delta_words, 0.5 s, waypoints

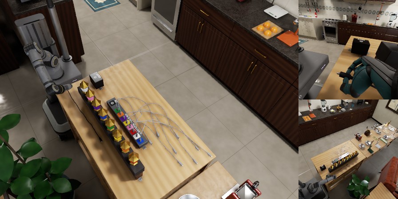R -548 1389 1129, -32 80 51, 90 9 43, 4, tips 14 25 90, 16 46 91, 6 38 53. Base. Camera 1444, 4 80 60, 100 -5 0

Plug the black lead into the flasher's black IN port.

R left 17 up 91 near 24 tipnear 12 cw 20 tipright 5 close 4t501506497i501491495m500500500 B500500500
